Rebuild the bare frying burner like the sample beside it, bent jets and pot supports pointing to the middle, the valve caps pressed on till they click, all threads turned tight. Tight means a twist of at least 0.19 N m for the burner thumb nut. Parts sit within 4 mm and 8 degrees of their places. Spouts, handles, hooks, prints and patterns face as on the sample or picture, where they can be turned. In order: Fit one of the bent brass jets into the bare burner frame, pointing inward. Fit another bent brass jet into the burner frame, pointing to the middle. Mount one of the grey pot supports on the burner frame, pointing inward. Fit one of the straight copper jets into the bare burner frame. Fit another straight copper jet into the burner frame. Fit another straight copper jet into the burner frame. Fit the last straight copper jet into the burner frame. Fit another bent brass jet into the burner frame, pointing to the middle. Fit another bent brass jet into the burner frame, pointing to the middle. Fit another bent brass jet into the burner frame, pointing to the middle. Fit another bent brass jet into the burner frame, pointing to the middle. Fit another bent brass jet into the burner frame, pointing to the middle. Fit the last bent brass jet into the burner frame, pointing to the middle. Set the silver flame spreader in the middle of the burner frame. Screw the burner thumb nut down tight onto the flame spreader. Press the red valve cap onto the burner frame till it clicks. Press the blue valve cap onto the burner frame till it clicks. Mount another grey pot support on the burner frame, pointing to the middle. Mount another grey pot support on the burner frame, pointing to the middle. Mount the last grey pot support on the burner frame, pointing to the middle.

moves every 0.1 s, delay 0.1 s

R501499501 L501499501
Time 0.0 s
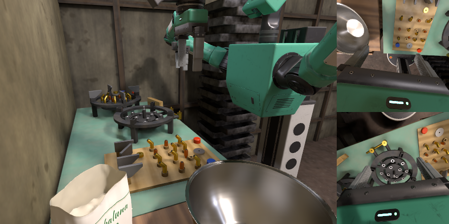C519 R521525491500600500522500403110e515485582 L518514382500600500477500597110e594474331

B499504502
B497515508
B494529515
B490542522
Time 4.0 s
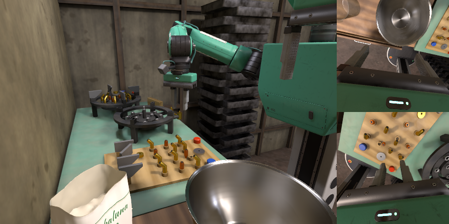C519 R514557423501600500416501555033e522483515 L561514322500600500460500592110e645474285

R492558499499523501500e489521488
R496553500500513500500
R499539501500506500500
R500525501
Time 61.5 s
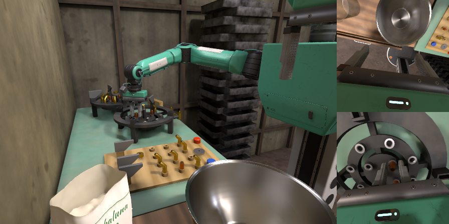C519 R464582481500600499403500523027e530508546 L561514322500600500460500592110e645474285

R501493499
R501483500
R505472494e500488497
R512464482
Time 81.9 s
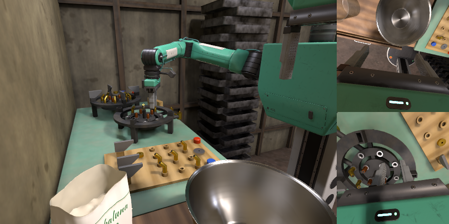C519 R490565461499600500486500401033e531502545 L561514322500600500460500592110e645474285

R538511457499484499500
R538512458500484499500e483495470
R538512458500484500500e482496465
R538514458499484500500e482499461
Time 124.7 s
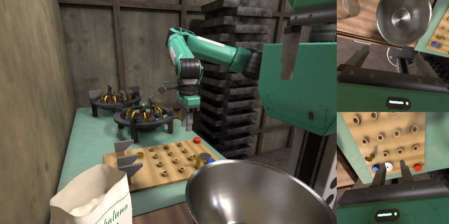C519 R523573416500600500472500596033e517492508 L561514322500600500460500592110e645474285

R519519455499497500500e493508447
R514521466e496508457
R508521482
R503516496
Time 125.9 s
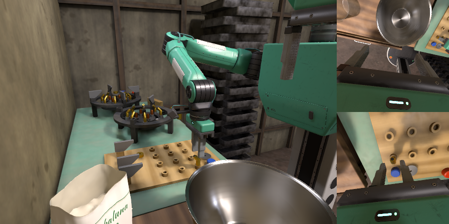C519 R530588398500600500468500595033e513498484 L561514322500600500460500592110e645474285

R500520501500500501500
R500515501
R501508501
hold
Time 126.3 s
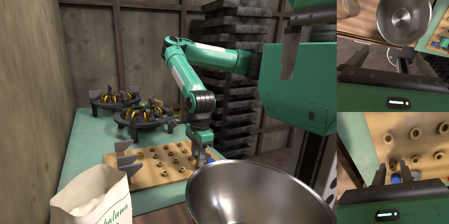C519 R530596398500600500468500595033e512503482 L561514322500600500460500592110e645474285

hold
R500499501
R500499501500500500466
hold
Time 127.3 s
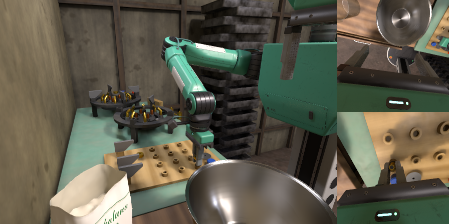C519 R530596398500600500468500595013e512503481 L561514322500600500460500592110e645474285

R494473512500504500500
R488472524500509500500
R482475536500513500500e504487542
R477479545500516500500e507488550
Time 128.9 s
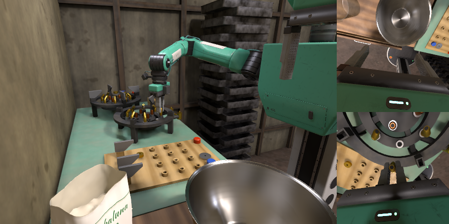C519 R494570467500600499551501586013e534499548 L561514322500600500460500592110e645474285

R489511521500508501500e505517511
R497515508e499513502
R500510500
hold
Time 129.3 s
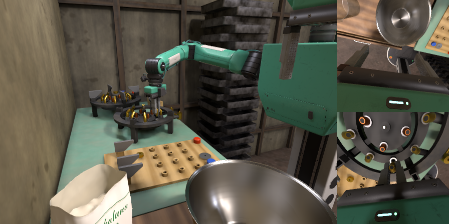C519 R490576475500600499559501581013e538505554 L561514322500600500460500592110e645474285

hold
R502498500
hold
hold
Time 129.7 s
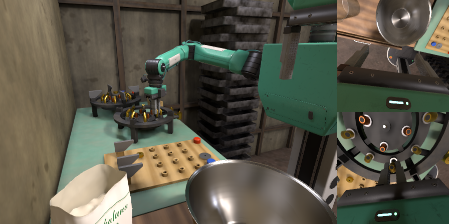C519 R490576474499600499559501581013e537505554 L561514322500600500460500592110e645474285

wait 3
R502503499
R502506500
R502508500
R501508500
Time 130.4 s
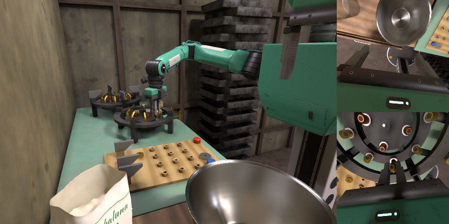C519 R490577474500600499559501581013e537505554 L561514322500600500460500592110e645474285

R501508500
R501508500500501500500
R501505500
R501501500
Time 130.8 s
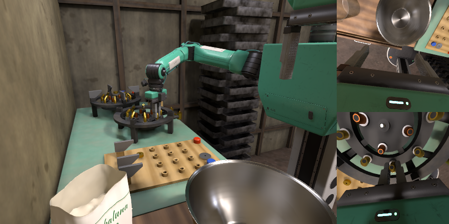C519 R490581474500600499560501580013e537507553 L561514322500600500460500592110e645474285

hold
hold
R501500500500500500514
hold
hold
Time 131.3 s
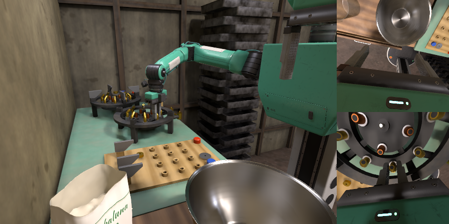C519 R490581474500600499560501580027e537507553 L561514322500600500460500592110e645474285

hold
R501493500
R501484500
R504471496
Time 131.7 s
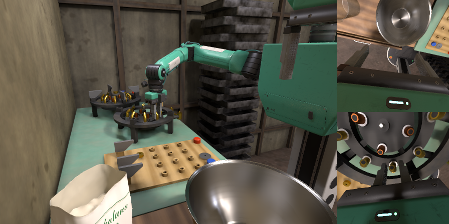C519 R490581474500600499560501580027e537507553 L561514322500600500460500592110e645474285

R509459490
R517458480e497482492
R525468470e491480483
R532484463500500500534
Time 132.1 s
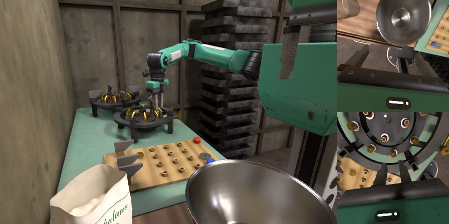C519 R494567470500600499560501580027e537502553 L561514322500600500460500592110e645474285

R536499459
R536510459
R535516460e480491466
R534520461
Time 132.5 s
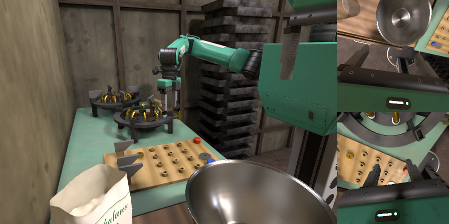C519 R508565453499600500560501580061e531497543 L561514322500600500460500592110e645474285

R535522460
R535523461
R533523462e480500453
R533525462e481502450
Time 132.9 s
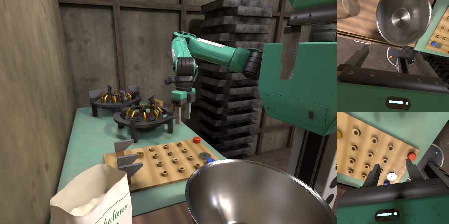C519 R522574437499600500560500580061e522495527 L561514322500600500460500592110e645474285

R533526463e483505447
R531529466e485511449
R527531470e488515452
R520530479e491518464
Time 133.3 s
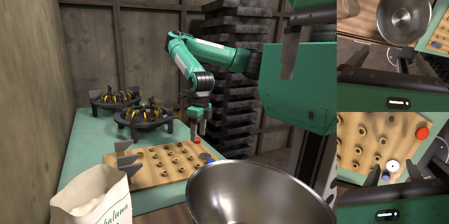C519 R535585421499600500560500580061e515496505 L561514322500600500460500592110e645474285

R510524490e495515479
R503515498
R500506501
R500501502
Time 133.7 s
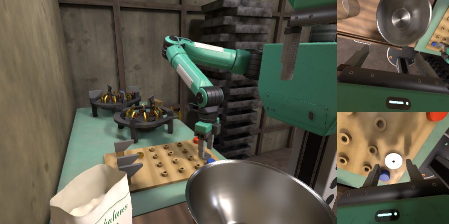C519 R540596415500600500560500580061e512502494 L561514322500600500460500592110e645474285

hold
hold
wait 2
R500500502
hold
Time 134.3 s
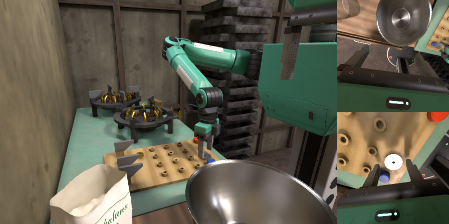C519 R540596415500600500560500580061e512502495 L561514322500600500460500592110e645474285

hold
hold
R502503500500499500500
R502506500
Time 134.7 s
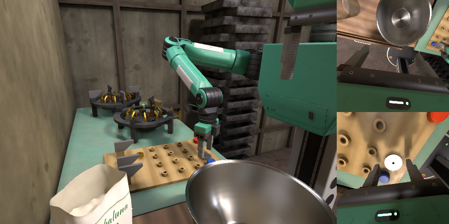C519 R540597415500600500560500580061e512503495 L561514322500600500460500592110e645474285

R502508500
R501508500
R501507501500500500500
R500504501
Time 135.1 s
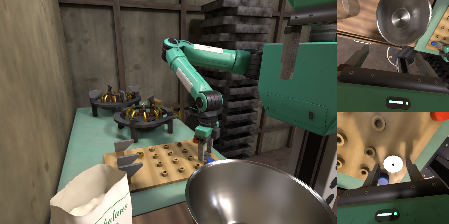C519 R540600415500600500559500581061e511505494 L561514322500600500460500592110e645474285

hold
R501500500
R501500501500500500460
R501499501500500500460
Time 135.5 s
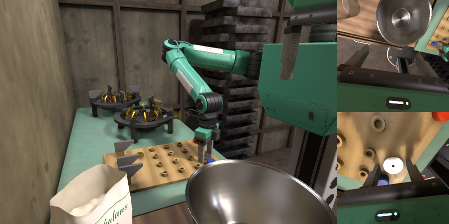C519 R540601415500600500559500581059e511506493 L561514322500600500460500592110e645474285

R500499501500500500460
R500499500500500500490
R501499501500500500490
R501499501500500500490
hold
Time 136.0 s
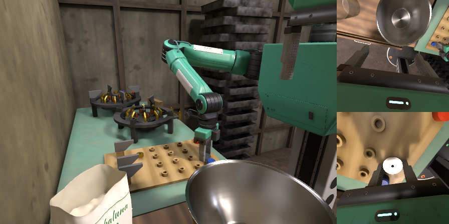C519 R540601415500600500559500581044e511506493 L561514322500600500460500592110e645474285

hold
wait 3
R499490503
R495481507
R484473518e506484529
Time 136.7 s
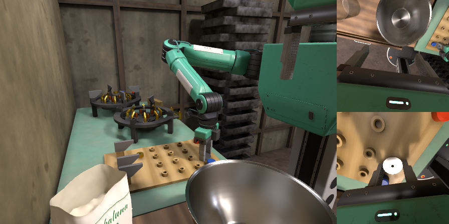C519 R540600415500600500559500581044e511505494 L561514322500600500460500592110e645474285

R474471529e510482542
R467471536
R466474538
R465477538
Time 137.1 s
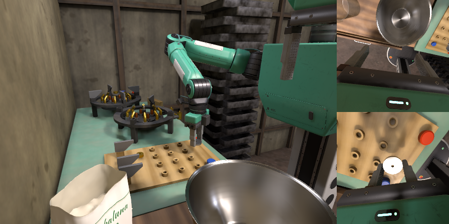C519 R530589425500600500559500581044e516498510 L561514322500600500460500592110e645474285

R464478539
R465479539
R465480539e518500536
R465480538e518499532
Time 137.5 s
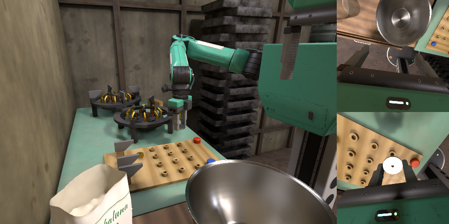C519 R515579442500600500559500581044e523498531 L561514322500600500460500592110e645474285

R464480538e517501529
R465480539e516504526
R465479539e515504522
R465481539e513504518
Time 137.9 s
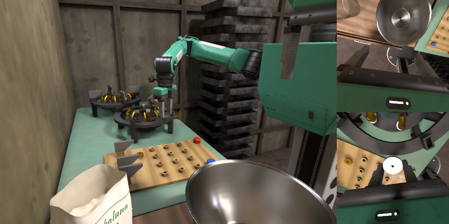C519 R500571458500600499559500581044e531499544 L561514322500600500460500592110e645474285

R464481539e511504515
R464483539e508503511
R465486538e506503508
R469493534e504502505
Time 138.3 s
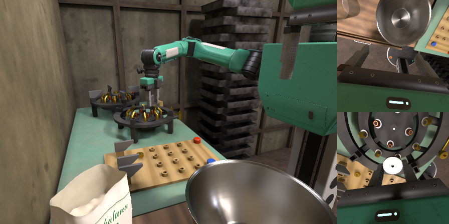C519 R485564475501600499559500581044e537501552 L561514322500600500460500592110e645474285

R474501528
R485509516
R496513505
R501509500
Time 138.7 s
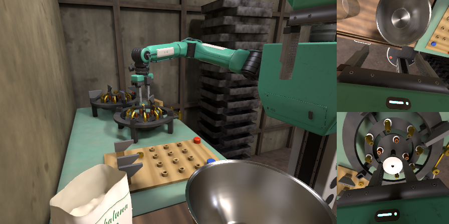C519 R474564486500600499559500581044e538502554 L561514322500600500460500592110e645474285

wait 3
R501499500
hold
R501499499
hold
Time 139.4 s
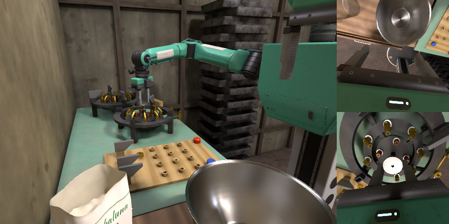C519 R474567486500600500559500581044e538503554 L561514322500600500460500592110e645474285

hold
hold
R502502500
R503506500
R503508500
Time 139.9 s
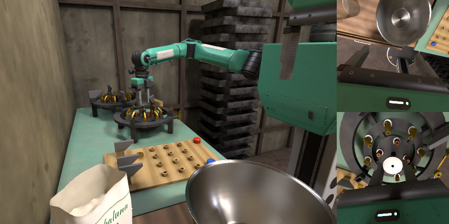C519 R474567486500600500559500581044e538503554 L561514322500600500460500592110e645474285

R501507500
R501508500
R501510500
R501511500
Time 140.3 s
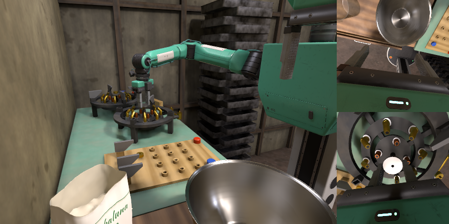C519 R474571486500600500559500581044e538505554 L561514322500600500460500592110e645474285

R501509500
R501505500
hold
hold
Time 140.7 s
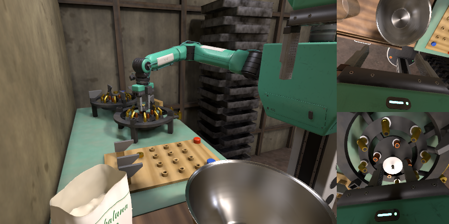C519 R474575486500600500559500581044e537506554 L561514322500600500460500592110e645474285

hold
R501500500500500500513
hold
hold
hold
